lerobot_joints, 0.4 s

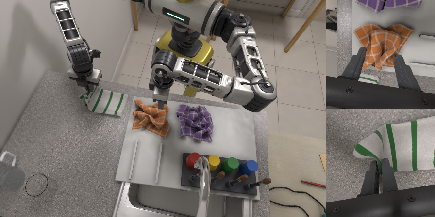R joints 108 39 -113 99 -83 81 -143, 465 -194 258, 4 -11 -99, -34 93 -11, 7. L joints 95 36 -80 111 98 -101 5, 389 114 332, 0 0 -100, 94 34 0, 49. Torso joints 446. Base. Camera 730 300 1011, -41 -22 -89, -52 85 3
{"right_j1.pos": 108.2, "right_j2.pos": 38.7, "right_j3.pos": -113.2, "right_j4.pos": 99.2, "right_j5.pos": -82.9, "right_j6.pos": 80.5, "right_j7.pos": -142.6, "right_grip.pos": 7, "left_j1.pos": 94.6, "left_j2.pos": 36.3, "left_j3.pos": -79.6, "left_j4.pos": 110.8, "left_j5.pos": 98.4, "left_j6.pos": -100.9, "left_j7.pos": 5.3, "left_grip.pos": 45, "t1.pos": 445.9, "forward.pos": 0.0, "left.pos": 0.0, "turn_left.pos": 0.0}

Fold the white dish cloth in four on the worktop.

{"right_j1.pos": 108.9, "right_j2.pos": 32.6, "right_j3.pos": -112.8, "right_j4.pos": 101.0, "right_j5.pos": -83.9, "right_j6.pos": 82.6, "right_j7.pos": -134.9, "right_grip.pos": 7, "left_j1.pos": 94.6, "left_j2.pos": 36.3, "left_j3.pos": -79.6, "left_j4.pos": 110.8, "left_j5.pos": 98.3, "left_j6.pos": -100.9, "left_j7.pos": 5.3, "left_grip.pos": 45, "t1.pos": 445.9, "forward.pos": 0.0, "left.pos": 0.0, "turn_left.pos": 0.0}
